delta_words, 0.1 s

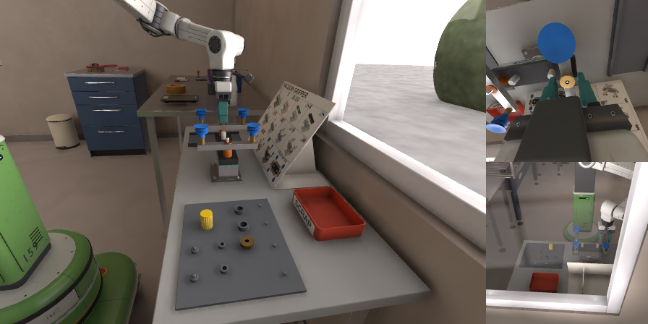R -64 225 775, 0 100 0, -18 0 98, 40. Base. Camera 395, 2 45 89, 100 -3 0

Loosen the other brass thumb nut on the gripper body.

R down 7 tipaway 0 B500500500
